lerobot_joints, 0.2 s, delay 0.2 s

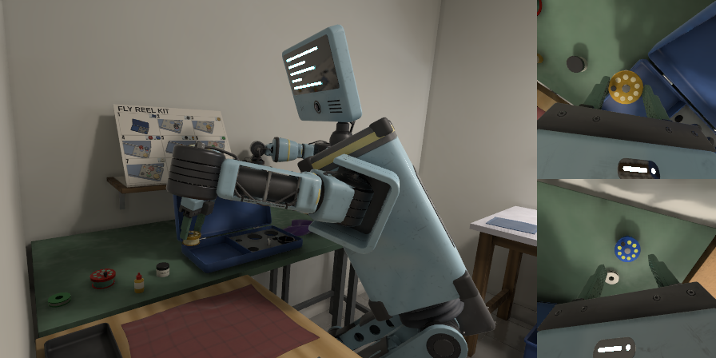R joints 131 54 -96 84 -85 92 -145, 574 -376 99, -1 -1 -100, -9 -100 1, 73. L joints 138 44 -105 113 85 -77 69, 531 194 93, 26 1 -96, -1 -100 -1, 57. Torso joints 336. Base. Camera -18 959 432, 36 -91 -18, -92 -38 5
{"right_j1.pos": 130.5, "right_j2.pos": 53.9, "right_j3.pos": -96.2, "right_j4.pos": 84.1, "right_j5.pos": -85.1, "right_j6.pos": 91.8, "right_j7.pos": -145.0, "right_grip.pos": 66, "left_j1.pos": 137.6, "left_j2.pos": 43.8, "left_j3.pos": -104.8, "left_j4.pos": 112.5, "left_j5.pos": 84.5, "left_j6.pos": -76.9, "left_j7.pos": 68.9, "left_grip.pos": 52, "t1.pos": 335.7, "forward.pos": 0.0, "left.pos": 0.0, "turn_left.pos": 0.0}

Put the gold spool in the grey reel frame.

{"right_j1.pos": 130.4, "right_j2.pos": 53.8, "right_j3.pos": -96.2, "right_j4.pos": 84.0, "right_j5.pos": -85.1, "right_j6.pos": 91.7, "right_j7.pos": -145.0, "right_grip.pos": 66, "left_j1.pos": 139.4, "left_j2.pos": 36.3, "left_j3.pos": -101.8, "left_j4.pos": 123.6, "left_j5.pos": 86.1, "left_j6.pos": -80.7, "left_j7.pos": 89.3, "left_grip.pos": 43, "t1.pos": 336.6, "forward.pos": -0.1, "left.pos": -0.2, "turn_left.pos": 0.0}
